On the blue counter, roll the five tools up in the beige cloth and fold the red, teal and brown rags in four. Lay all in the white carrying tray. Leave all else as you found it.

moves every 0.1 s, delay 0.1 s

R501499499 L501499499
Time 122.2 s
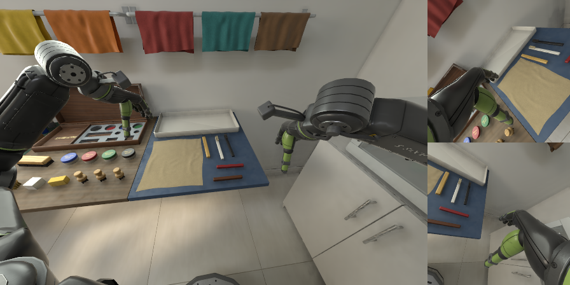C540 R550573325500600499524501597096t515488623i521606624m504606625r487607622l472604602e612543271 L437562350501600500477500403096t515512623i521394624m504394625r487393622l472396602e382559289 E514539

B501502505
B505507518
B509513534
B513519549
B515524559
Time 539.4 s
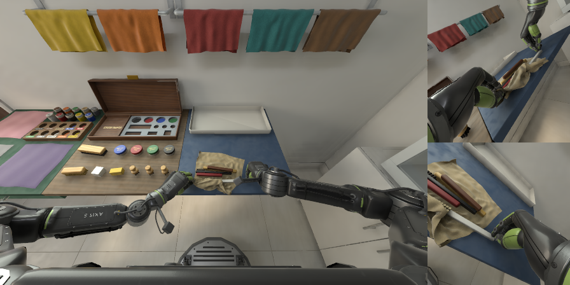C549 R540646323500600504499496600000t515551621i525548624m504550624r487550622l472553610e613589273 L474642318536581547451559436000t517451621i520441626m504450624r487452622l472450610e378586262 E500549

Rt501495501m500499500r500501500l500501500
Rt501496501
Rt501496500
Rt500496500i501500500m500501500
R501495499t500493501i501503501m499503501r500503500l500502500 L502499497
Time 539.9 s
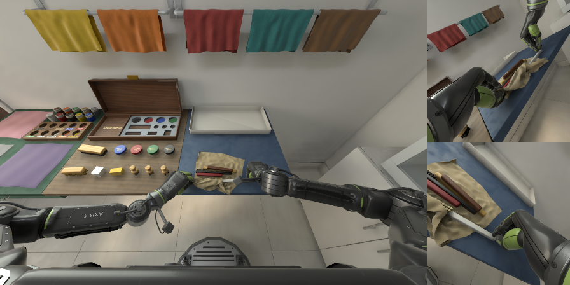C549 R540645323500600504499496600000t513548621i522550625m503550625r487551622l472553609e613589273 L474642318536581547451559436000t517451621i520441626m504450624r487452622l472450610e378586262 E500549

R501490498t500486502i502511502m499510501r500508500l500507500 L504499493
R501486498t499481502i502515502m499511501r500511500l500512500 L506499490
R501486497t500491501i500507500m501506500r500505500l500505500 L507499489
R501489496501499500500t500487501i500511499m501512500r500512500l500509500 L509499487
R499493495502497501500t501491501i499508499l500509500 L509499487
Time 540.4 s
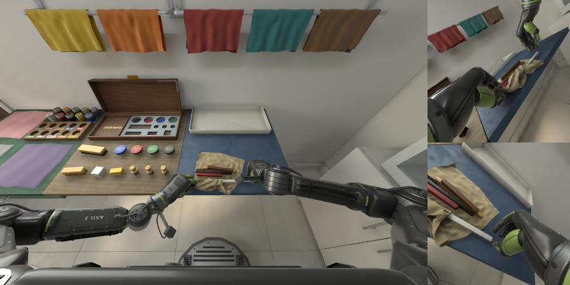C549 R540641322500600504499496600015t513532623i524562627m503560626r487560622l472563609e614587273 L477642315536581547451559436000t517451621i520441626m504450624r487452622l472450610e379587261 E500549

R498494493504496501500t501493501i498507500 L508500487
R498495490506494501500i498502500 L508500487
R497496489507492501500 L508500486
R497496488508491501500t501501500 L508501486
R496496487508491501500i499499499 L508503486
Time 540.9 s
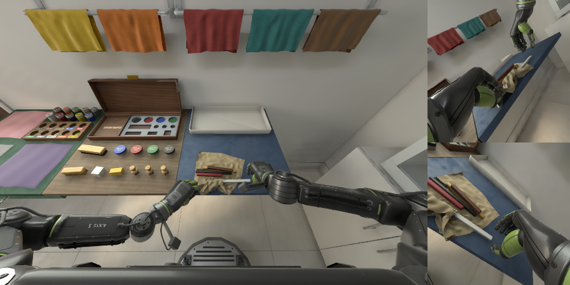C549 R539638319498599512490488599032t514523624i522570626m503570626r487570622l472572609e617586269 L481643308536581547451559436000t517451621i520441626m504450624r487452622l472450610e381591261 E500549

R497497488508491501500 L508504485e506508501
R497497489508491502500t501501501m501499500 L507505485
R497498489507492502500 L506504487
R497498491506493501500 L505504489
R498498493505495501500 L505503491
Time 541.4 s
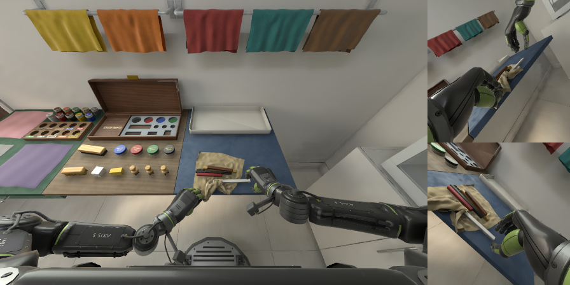C549 R537636313492596526474473593030t515524625i521569625m504569626r487570622l472572609e621584261 L485645301536581547451559436000t517451621i520441626m504450624r487452622l472450610e383595260 E500549

R499499496503497500500 L502502495
hold
hold
hold
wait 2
R500499500 L499500500
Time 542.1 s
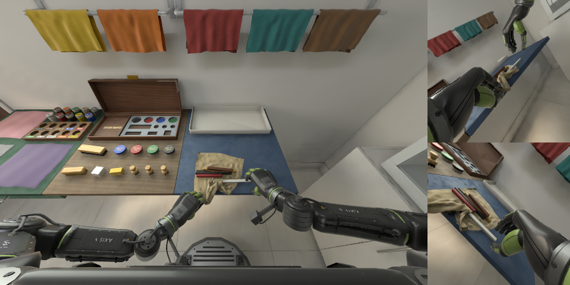C549 R537636312490595530470469590029t515525625i521569625m504569626r487570622l472572609e622583259 L486646299536581546451559436000t517451621i520441626m504450624r487452622l472450610e384597260 E500549

hold
hold
hold
R496501498503498502500t500497500i500503500m500503500r500502500l500503500
R492503495506496503500t500495500i500505500m500505500r500505500l500505500
R490505493508495503500
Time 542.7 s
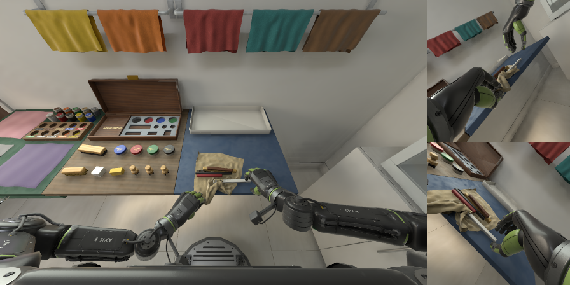C549 R536636312489594531469467589031t515524625i521570625m504570626r487570622l472572609e623584259 L486647299536581546451559436000t517451621i520441626m504450624r487452622l472450610e384597259 E500549

R488505492510494504500
R486506491511493505500i500501500e497509493
R485507491511493505500
R484507491511493505500
R485507492510493505500
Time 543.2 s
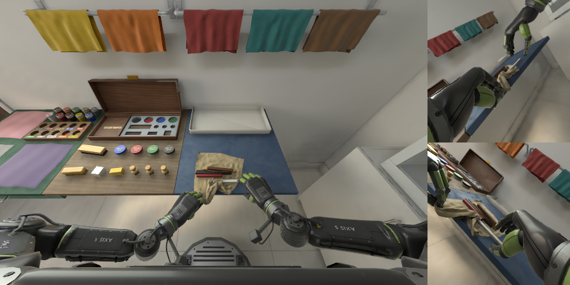C549 R529639308477586546462449577039t515520625i521574625m504574626r487575622l472577609e621589255 L486647299536581547451559436000t517451621i520441626m504450624r487452622l472450610e384597260 E500549

R485507494509493505500
R486507496508493505500
R486508498506494504500
R487509501505494503500
R488508503504495503500
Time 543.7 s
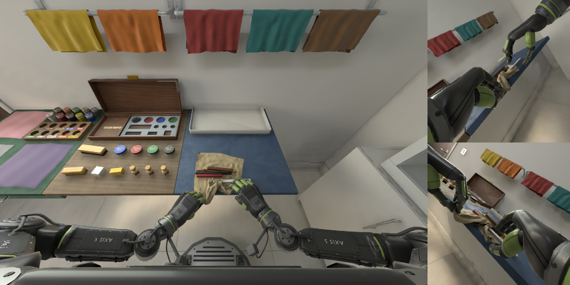C549 R520644306464575555459434563039t515520625i521574625m504574626r487575622l472577609e618596252 L486647299536581547451559436000t517451621i520441626m504450624r487452622l472450610e384597260 E500549

R489506503503497502500
R491502504502498501500
R493500506
R495499506
R497498505t500502500m500499500r500496500l500496500
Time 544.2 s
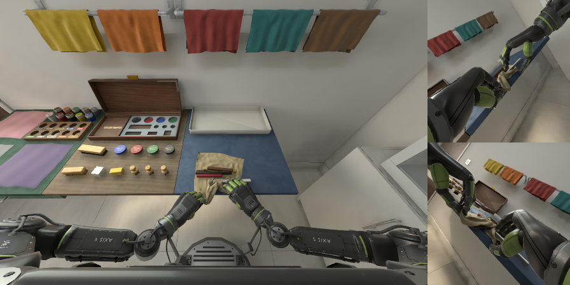C549 R515646308458571556457430557039t515520625i521574625m504574626r487575622l472577609e614600254 L486647299536581547451559436000t517451621i520441626m504450624r487452622l472450610e384597260 E500549

R498496503t500507499i500498500m500498499r500493500l500494500
R498495502t500502500i500497500m500498500r500498500l500498500
R499494501t500506499m500498500r500497500l500497500
R499494502t500508499i500497500m500498500r500498500l500497500
R499497503t500509498m500498499r500496500
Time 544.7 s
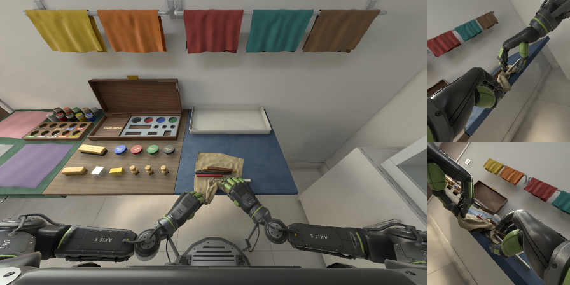C549 R513645310458572556457430557035t516522625i521572625m504572625r487570622l472572609e614600255 L486647299536581547451559436000t517451621i520441626m504450624r487452622l472450610e384597260 E500549

R498499504t500508498i500497499m500497499r500497500l500497500
R498501503t500505499i500496500m500497500r500497500
Rt499499501m500497500r500495500l500495500
R500501500t499499502i500491501m500491501r500495500l500495500
R501502498t499500501i500496500m500496500r500495500l501495500
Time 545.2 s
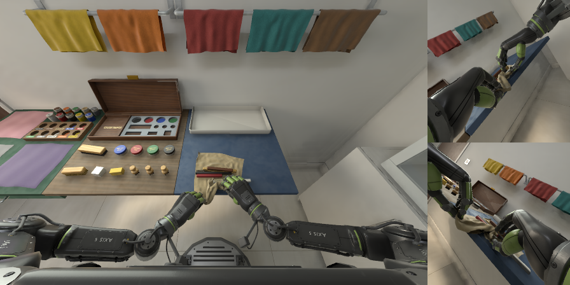C549 R513644311458571556457430557021t516532623i521567625m504568625r487565622l472567609e613601256 L486647299536581546451559436000t517451621i520441626m504450624r487452622l472450610e384597259 E500549

R502503497t500503501i500494500m500495500
R502502497t500504500i500494500m500495500r500494500l500494500
R502501498t500504500
R501501498t500505500i500494500m500495500r500494500l500495500
R501501498t500505500i500493500m500495500r500494500l500494500
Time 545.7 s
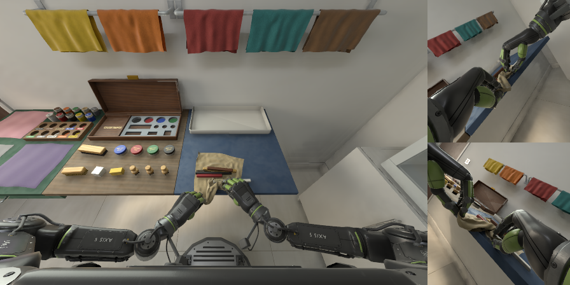C549 R513646311458572556457430557009t515534624i521557626m504559625r487556622l472558609e613601255 L486647299536581547451559436000t517451621i520441626m504450624r487452622l472450610e384597260 E500549

Rt500505500i500493499m500495500r500494500l500494500
Rt500505500i500493498m500495500r500494500l500494500
Rt500506500m500495500l501496500
Rt500508499m500494499
Rt500507498i499497499m500498499
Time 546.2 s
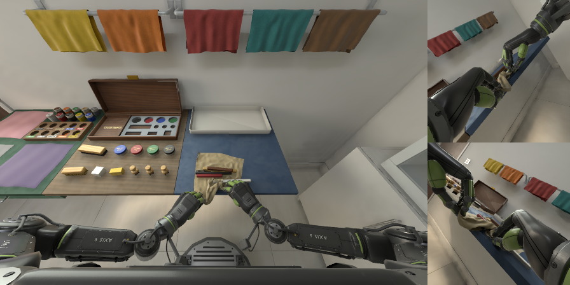C549 R514646310458572556457430557000t515538626i522551626m504552626r487548622l472550610e613601255 L486647299536581547451559436000t517451621i520441626m504450624r487452622l472450610e384597260 E500549

Rt501514495i499493497m500496497
R501499499t502520493i498489496m500494497
R503499498t502522492i499488496m500493497e503496502
R506499496 L501499499
R509498496t502521492 L501499498
R510499494t502522492i498488495
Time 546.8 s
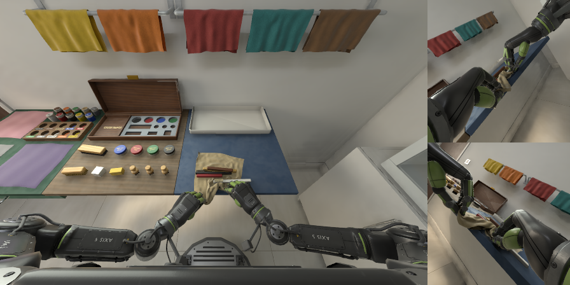C549 R515646309458571556457430557000t515540625i522551626m503551626r487547622l473549610e614599255 L486647299536581547451559436000t517451621i520441626m504450624r487452622l472450610e384597259 E500549

R511500494 L500500497
R511500494
R512500494m501494497 L501500498
R512501494 L501499498
R512501494
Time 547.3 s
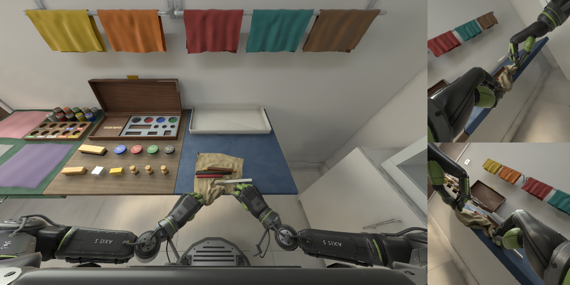C549 R522646306459572556457430557000t515540626i523550626m503551626r487547622l473549610e618595252 L487647298536581547451559436000t517451621i520441626m504450624r487452622l472450610e384597259 E500549

R511501494 L500499498
R509501495 L500500498
R507501497 L500500498
R504500498
hold
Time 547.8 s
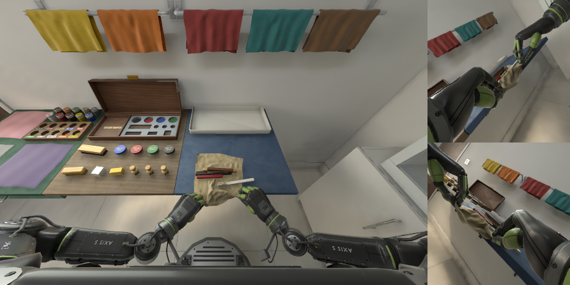C549 R527647304458572556457430557000t515540626i523550626m504551626r487547622l473549610e621592249 L487647297536581547451559436000t517451621i520441626m504450624r487452622l472450610e384598259 E500549

hold
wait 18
R503501499 L500501499
R507502498 L501502498
R509502497 L501503497
R508502497 L501504497t502478488
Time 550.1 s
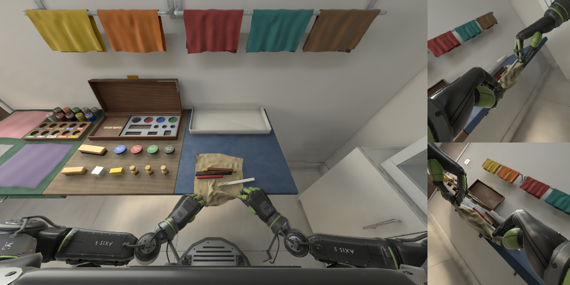C549 R528647303458572556457430557000t515540626i523550626m504551626r487547622l473549610e622591249 L487647297536581547451559436000t517451621i520441626m504450624r487452622l472450610e385598259 E500549

R504502498t501514495i498495498m501499498r500505500l499504500 Lt501487493i500516493m501502498r500495500l499496500
R501502499t500499498i499507500m500509499r500510500l499509501 L500501499t499506501i501503498m500492500r499486501l499490500
R500501499t500489499i500514501m500511499r500521502l499517501 Lt498520504i501493499m500485501r500484500l499482500
R501501498t500486499i499516500m500514500r500515500l500515500 L499500499t497522504i501492499m500485501r501489500l500488500
R505501494i499511499r500508499 L496500495t498517503m500490501r501493499l500493500
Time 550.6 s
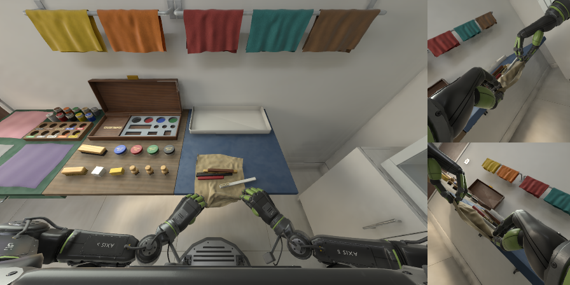C549 R530649302458572556457430557004t515538624i522556626m504558625r487558623l472559610e622590248 L487649296536581547451559436001t517458622i521441625m504442624r487440622l471440610e385599258 E500549

R508501490t500495500m500505500r500502498l501504499 L492500491t499506500m500497500l501497500
R510500488t500499500m500501500 L488499488t500501500
R510499489t500502500i500499500m500499500r500499500l500500499 L485498489t500495500i500503500m500504500r500503500l501502500
R508495495498502499500t500502500r500499500 L485495495499501501500
R505490501496503497500 L485490502498502502500i500503500
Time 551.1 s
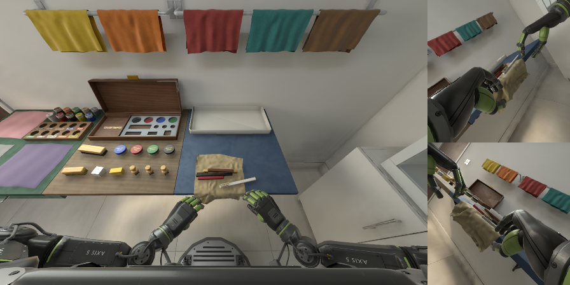C549 R535649298459572556457430557025t515527624i521567625m504566625r487567621l472568609e625587245 L482649292536581547451559436023t515472624i521434625m504434625r488434621l472432610e381596254 E500549

R502483505494505496500 L485484508496503503500t501497499i499500500e485473504
R501478506492507495500 L486480511495505505500t501491497i499503499m500502499
R500478507491507494500 L487479513494506505500t500498499i499500500m500501500
R499481507490507494500 L489482514494506505500t500494498i500503499m500502499r500504500l500504500
R497485509489508494500 L492486517494506506500t499502502i501502501m500503501
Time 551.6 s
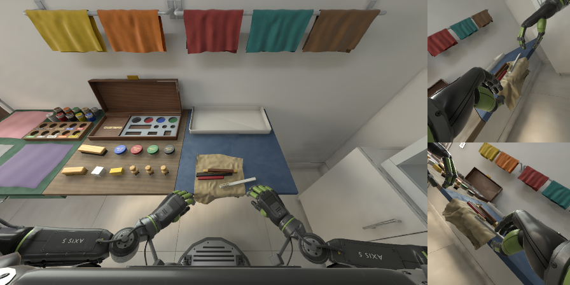C549 R537641300470581550459441570022t515528624i521566625m504566625r487566621l472568609e627581245 L475641295533586538442550436011t516463623i520438624m504438625r488437621l473435610e374582255 E500549

R496489513489508495500 L494489521493506507500m500503501
R493492517489508495500 L495492526492506508500t500502502i500502501
R490493519488508495500e486513532 L495493530492506509500t501495499i500503499m500502499
R487493521487508495500 L497493532492506509500t502485495i499508497m500505498
R487494521487508495500 L497494532491506510500t500501500i500501500m500501500
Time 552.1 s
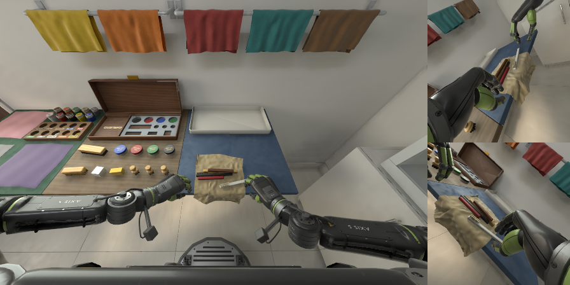C549 R534635307485592536466461586022t515528624i521566625m504566625r487566621l472568609e624584255 L471635307524594522429533438008t515464624i521441625m504441625r488441621l473439610e373569264 E500549

R488496520487508496500 L498495530492507510500m500499501e519462541
R488497519488508496500 L499497529493507509500t499507502i500497501m500498501r500501500l500502500e523459541
R488501516489507497500 L501503525494506508500t500498500i500499500m500501500
R487505515489507497500 L503508523495506508500t500501500i500499500m499500500e530475534
R489507513491506498500 L505510518496505507500t500497499i500502500m500501500e528485528
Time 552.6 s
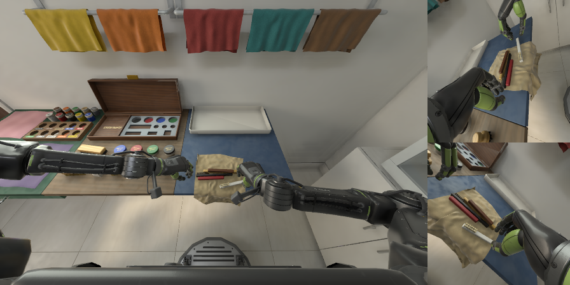C549 R528634317496599514477485596022t515528624i521566625m504566625r487566621l472568609e611590273 L470635322510599506418512444006t515463624i521442625m504443625r488442621l472440610e384550285 E500549

R491507509493504499500 L505510514497504505500t500502500i500501500m500499500e524490522
R495504504496503499500 L503507507t500501501
L501501502500501501500
L500499498
hold
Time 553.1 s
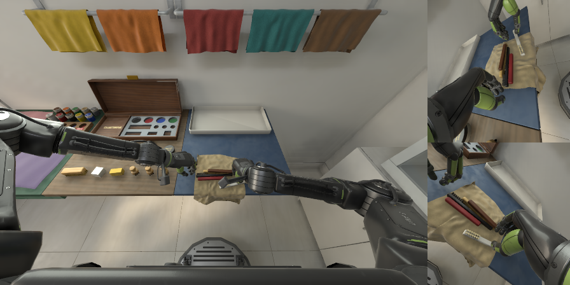C549 R524638321500600503484497599022t515528624i521566625m504566625r487566621l472568609e604593280 L471640328502600501414502450006t515464624i521443625m504442625r488442621l472440610e394546294 E500549

R500499500
hold
R500502499500498500500 L501502498
R500507498500495500500 L502505493
R501511497500493500500 L503508490
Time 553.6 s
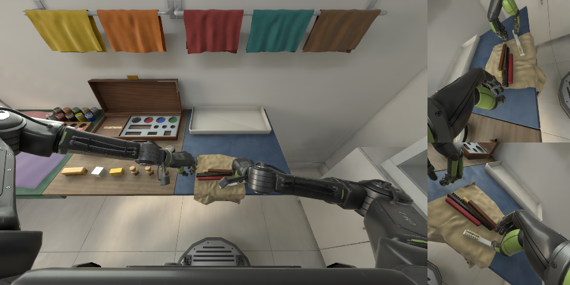C549 R524638321499600504483496598022t515528624i521566625m504566625r487566621l472568609e604593280 L471640328502600501414502450006t515463625i521442625m504442625r488442621l472440610e394546294 E500549

R501512497500493500500 L504509490
R500511498500495500500 L504508493
R500510499 L503506497
R500509500 L502505499
R500508499 L503504499
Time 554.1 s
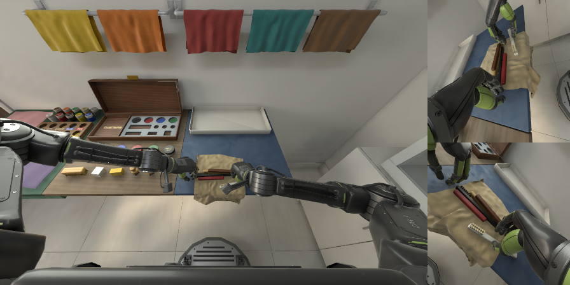C549 R524645320499600503473497596022t515528624i521566625m504566625r487566621l472568609e606593278 L473645325502600501414502450006t515463625i521442625m504442625r488442621l472440610e392553293 E500549

R500506499 L503502499
R500504499 L504500499
R500502499t500504500i500496500m500496500r500496500l500495500 L506499500
L508499500
Rt500504500i500496500m500496500r500496500l501495500 L509499500
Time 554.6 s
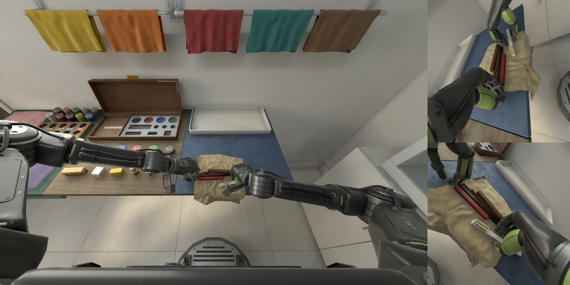C549 R524648320499600503473497596021t515529624i521565625m504565625r487565621l472567609e606595277 L475646325502600501414502450006t515463625i521442625m504442625r488442621l472441610e393555294 E500549

Rt501500500i501500500m500501500r500495500l501496500 L509500500m500500501
Rt501505499i500498500m500499500r500495500l500496500 L510500499
Rt501509498i500496499m500499500 L510500499m500496503
Rt501511497i500494498m500498500 L510500499i500499501m500493503
Ri500494498m501499500r500498500l500498500 L509501500m500490504
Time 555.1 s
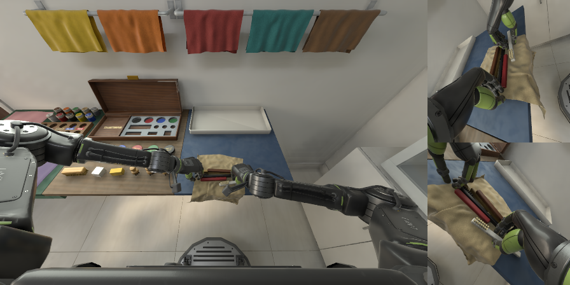C549 R525648321500600504474496596011t516534624i521561625m503559624r487557621l472559609e606595277 L479646325502600501414502449002t515463625i521444624m504450623r488442621l472441610e396557297 E500549

Rm501499500 L508501499m500488505
Rt500509497 L506501499i500497501m500486506
R500501499 Lm500488505
R500500499 L499501499m500489504
R500498499 L496499499
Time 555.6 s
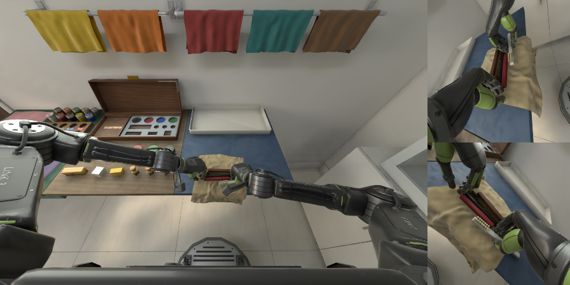C549 R524647321499600504473496596010t516535624i521560625m504559624r487556622l472557609e606595277 L482646326502600502414503449007t515464625i521442626m504441626r488442621l472441610e398558298 E500549

R500495499t500508498 L494496499m500498500
R500492499t500507498i499495499 L492493499t500507500i500494500m500497498r500493500l500493500
R500490499t500506498i500496499 L489489500m500500498
R499489499 L486486502m500501498
R498488499i500496499e499498503 L485483504e491482493
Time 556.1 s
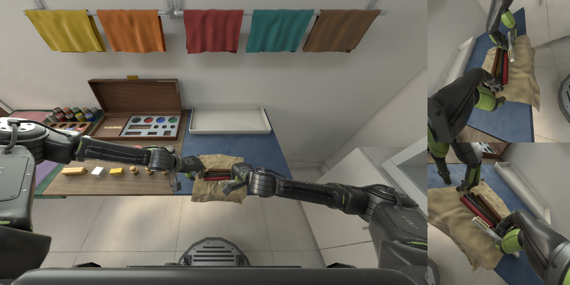C549 R524645320499600503473497596010t516535624i521561625m504560625r487556622l472557609e606594277 L479643325502600501414503450018t515468625i521437626m504434626r488437621l472435610e395555296 E500549

R498489499e499496506 L486482504e490485492
R498491499 L488484504e490489491
R499493499 L492489502
hold
hold
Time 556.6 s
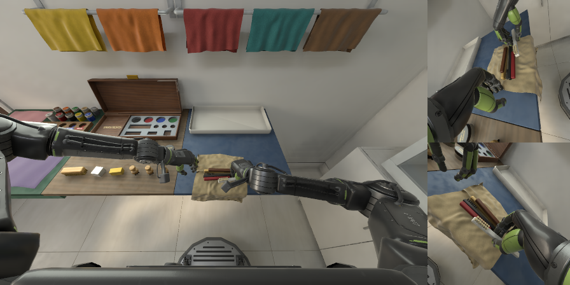C549 R523639320499600503473497596010t516535624i521561625m504560625r487556622l472557609e606592279 L472635328502600501414503450020t515470625i521436626m504436625r488435621l472434610e390547292 E500549

hold
hold
hold
hold
R500499498
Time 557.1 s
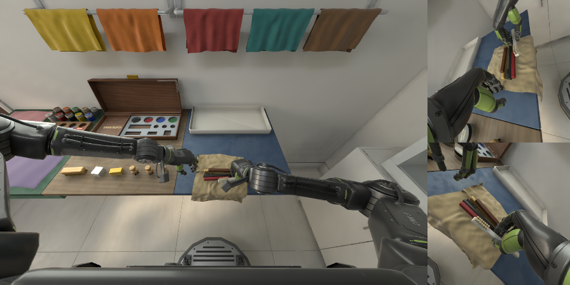C549 R523639320499600503473497596010t516535624i521561625m504560625r487556622l472557609e606592279 L472635328502600501414502450020t515470625i521436626m504436625r488435621l472434610e390547292 E500549

L501499498
hold
hold
hold
R495498500502502501500 L500499502t500508500i500492500m500492500r500492500l500492500
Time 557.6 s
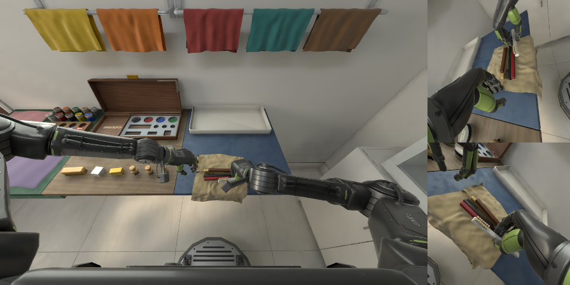C549 R523639320499600503473497596010t516535624i521561625m504560625r487556622l472557609e606592279 L472635327502600501414502450020t515470625i521436626m504436625r488435621l472434610e390547292 E500549

R489498501504503501500 L499498505e501500501
R484497502506504501500 L499498507500501500500e502499502
R482497502506505501500 L499499509500502500500e503498503
R482497502505504501500 L500498510501502500500e506497505
R482498503504503501500 L499498511501502500500e505497504
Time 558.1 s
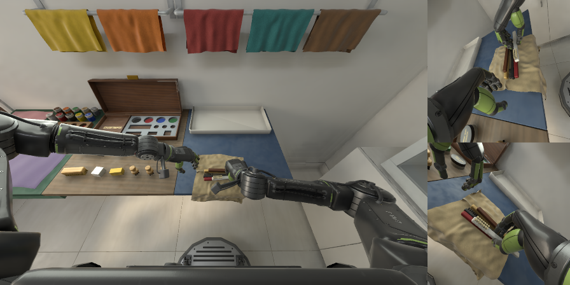C549 R516639322498599512480488597010t516535624i521561625m504560625r487556622l472557609e599596281 L472635331502600501413502451035t515478625i521428626m504428625r488427621l472426610e391547292 E500549

R483500505 L499497512500502500500e505498504
R484503505 L499498512500502500500e505501504
R487503505 L500497512501502500500e502504502
R490504504 L500497512501502500500
R495505502 L499498511500502500500
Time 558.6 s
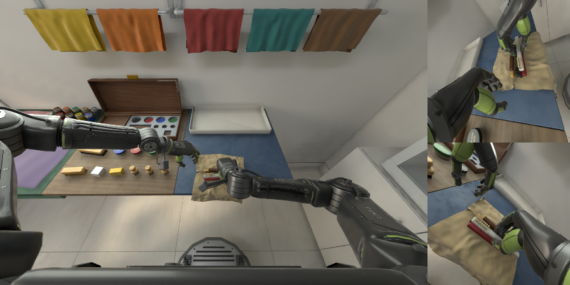C549 R507640325498599514482486597010t516535624i521561625m504560625r487556622l472557609e590600285 L471634338502600502411503455036t515478625i521428626m504428625r488427621l472426610e394546294 E500549

R499505500 L500498510500502500500
R500505499 L500498509500502500500
R500504499t500505499i500495499m500498499 L500498507500502499500
R501503499 L500498506
R501502499 L499498505
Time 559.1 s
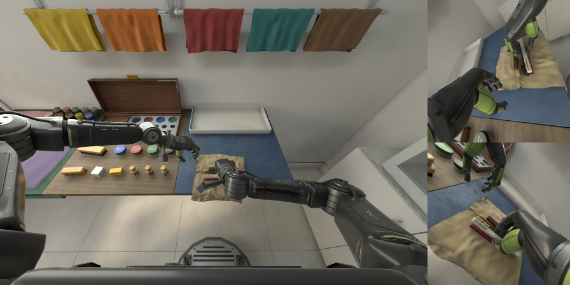C549 R506643325497599514482486597011t516534624i521560626m504559625r487556622l472557609e588602285 L471633344504600501409504458036t515478625i521428626m504428625r488427621l472426610e394550295 E500549

Rt500507498m500498499l500499500
hold
L501499499
hold
hold
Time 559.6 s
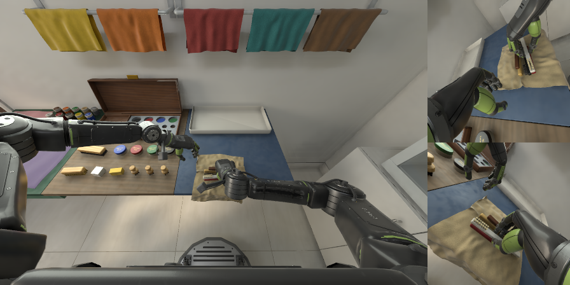C549 R506643325497599514482485597010t516534624i522560626m504559624r487556621l472557609e589602285 L471633345504600501409504458036t515478625i521428626m504428625r488427621l472426610e394551295 E500549

hold
R500500499
R500501499t501505499
Rt500502500i500499500m500499500
Rt500499500i500501500m500501500r500501500l500501500
Rt500498500i500503500m500503500r500503500l500503500
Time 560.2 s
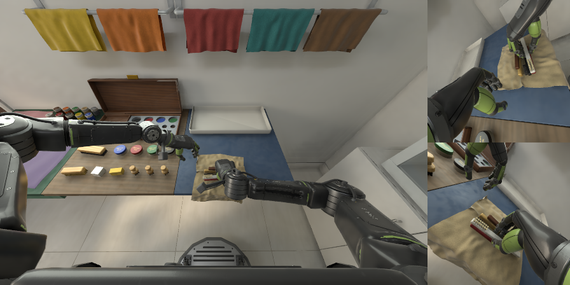C549 R506644325498599515482485597011t516533624i522560626m504559624r487556621l472556609e589602285 L471633345504600501409504458036t515478625i521428626m504428625r488427621l472426610e394551295 E500549

R501500499
hold
Rt500499500i500501500r500506500l500506500
Rr500505500l500506500
R500499498t499499500m500501501
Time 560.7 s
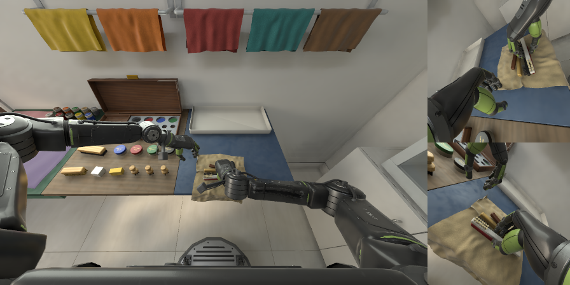C549 R506644325497599514482486597016t516532624i522563626m504562624r487562621l472562609e589602284 L471633345504600501409504458036t515478625i521428626m504428625r488427621l472426610e394551295 E500549

Rt499499500
hold
R501496499
R501493499
R501490499
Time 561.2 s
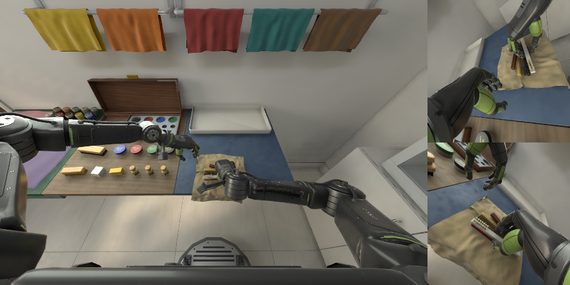C549 R506643325497599514482486597018t515531624i522564626m504563625r487564621l472565609e589602284 L471633345504600501409504458036t515478625i521428626m504428625r488427621l472426610e394551295 E500549

R500488499
R500487499e500493506
R501487499t500494500i499505500m500506500r500506500l501506500
R504488501499498500500i499506500l501507500
R507489503498496500500t500495500m500505500
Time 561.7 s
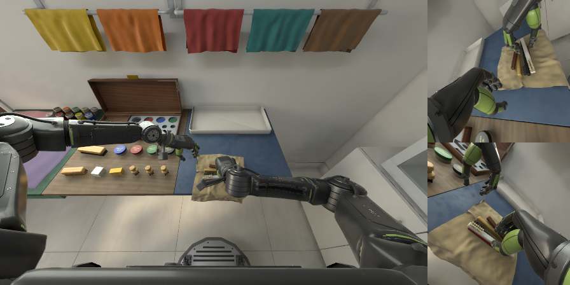C549 R507637325497599514481486597023t515528624i521566626m504566625r487567621l472568609e589600287 L471633345504600501409504458036t515478625i521428626m504428625r488427621l472426610e394551295 E500549

R511490506498492499500
R515490508498489499500
R519491509497487499500
R520491511497486499500
R519493511498485499500
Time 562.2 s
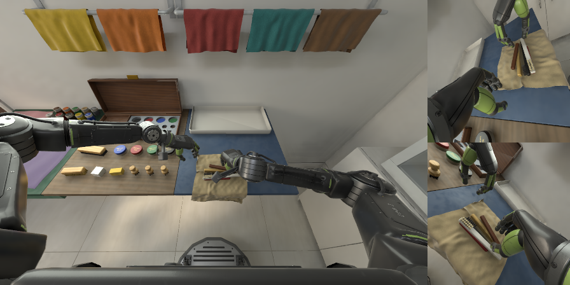C549 R514633329497600509463491593030t515525624i521569626m504569625r487570621l473572609e598592286 L471633345504600501409504458036t515478625i521428626m504428625r488427621l472426610e394551295 E500549

R518495510499486500500t500497500i500503500m500503500r500503500l500503500
R517497510499486500500
R515499510499486500500t500497500
R515501511500485500500
R516501511500484500500
